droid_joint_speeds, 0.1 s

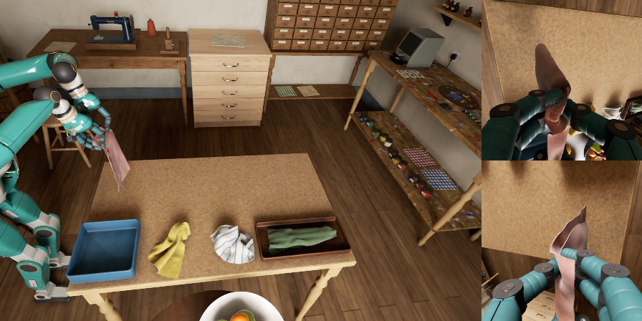R joints 102 47 -66 93 -95 85 68, 536 -45 293, 37 14 -92, -93 0 -37, 0, tips 0 -6 147, 12 7 148, -12 5 148. L joints 97 44 -58 93 -100 90 67, 536 44 295, 37 -15 -92, 93 1 37, 0, tips 0 5 143, 12 -6 145, -12 -6 145. Torso joints 485. Base. Camera 896 -891 1000, 14 71 -69, 99 -13 7

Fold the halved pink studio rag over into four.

[0.01, -0.14, -0.02, -0.42, -0.02, -0.05, -0.29, 1.00, 0.000, 0.000, 0.000, 0.000, 0.000, 0.000, 0.000, 0.000, 0.000, 0.02, -0.10, -0.04, -0.33, -0.11, -0.11, -0.23, 1.00, 0.000, 0.000, 0.000, 0.000, 0.000, 0.000, 0.000, 0.000, 0.000, 0.000, 0.000, 0.000, 0.00]
